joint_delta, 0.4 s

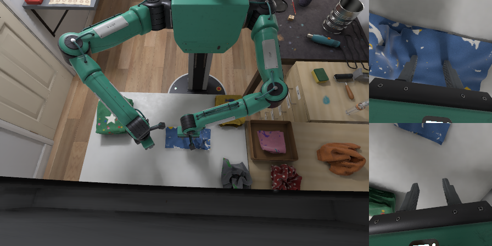R joints 106 43 -122 94 -79 70 -77, 628 -281 116, 0 -1 -100, 85 53 -1, 47. L joints 84 5 -104 80 86 -74 -102, 571 -81 19, -1 0 -100, 1 -100 0, 52. Torso joints 597. Base. Camera 865 -86 970, -37 -2 -93, -2 100 -1

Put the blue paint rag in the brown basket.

L495498498496496503499500 B500500500
